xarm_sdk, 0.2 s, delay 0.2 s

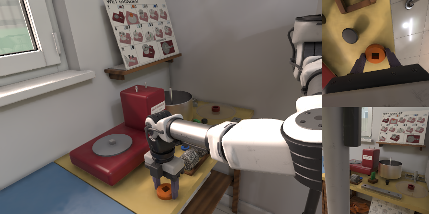R 625 159 14, 1 0 -100, -93 37 -1, 56. Base. Camera 447 638 498, 31 -87 -38, -95 -30 -8
arm.set_servo_cartesian([624.9, 158.7, 13.6, -179.6, 0.3, -111.5])
arm.set_gripper_position(437)
base.move(0.0, 0.0, 0.0)

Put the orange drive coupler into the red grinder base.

arm.set_servo_cartesian([632.6, 156.0, 28.5, -179.6, 0.3, -111.2])
arm.set_gripper_position(348)
base.move(-0.2, 0.2, 0.0)
